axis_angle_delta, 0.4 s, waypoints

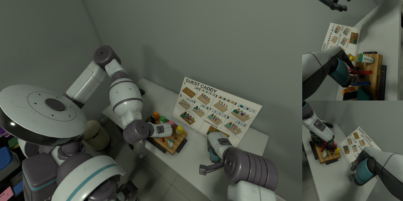R 494 -456 1031, 1 0 -100, 83 56 0, 4, tips 21 41 153, 24 76 155, 9 54 93. L 494 -192 935, 32 36 -88, -75 66 0, 17, tips 21 -32 153, 23 -84 155, 9 -54 93. Camera 221 -454 1634, 45 50 -74, 63 -76 -13

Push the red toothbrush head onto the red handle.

right position: 0.0 -0.1 0.0; gripper: 0.4; thumb: 0.0 0.0 0.0; index: 0.0 0.0 0.0; middle: 0.0 0.0 0.0
left position: 0.0 0.0 0.0; rotation: 0.87 -0.48 0.08 0.1; gripper: 1.3; thumb: 0.0 -0.3 0.0; index: 0.0 0.5 0.0; middle: 0.0 0.0 0.0
